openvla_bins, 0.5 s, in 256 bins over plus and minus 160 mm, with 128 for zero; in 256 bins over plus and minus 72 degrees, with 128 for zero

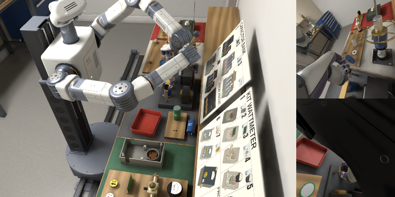R 88 -59 1268, 7 71 70, -87 -29 39, 16, tips 17 32 124, 25 61 125, 6 65 126, -10 43 56, -22 42 51. L 127 -203 1411, 8 71 70, 51 58 -64, 17, tips 17 -29 124, 24 -60 125, 7 -62 126, -10 -43 56, -22 -42 51. Base. Camera 986, -7 -72 -69

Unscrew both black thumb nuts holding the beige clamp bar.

128 128 128 133 187 184 87 128 118 128 127 136 128 128 134 128 128 127 132 129 126 133 128 128 128 133 184 183 86 128 135 129 128 119 129 128 121 128 128 129 132 128 129 132 128 128 128
